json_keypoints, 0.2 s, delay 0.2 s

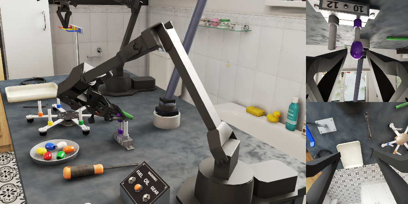R 300 -468 323, 0 3 -100, 0 100 3, 66. L 201 77 91, -84 -20 -51, 22 -98 2, 38. Camera 451 988 452, -35 -88 -32, -93 36 3
{"right": {"points": [300.3, -471.6, 442.9, 300.5, -510.7, 321.5, 300.1, -424.7, 324.3]}, "left": {"points": [301.4, 101.0, 151.6, 207.1, 49.0, 91.2, 194.4, 105.5, 90.1]}}

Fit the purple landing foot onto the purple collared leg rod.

{"right": {"points": [300.3, -471.7, 442.9, 300.5, -510.7, 321.6, 300.2, -424.8, 324.4]}, "left": {"points": [324.3, 104.7, 195.9, 230.3, 53.0, 134.8, 217.4, 109.4, 134.2]}}
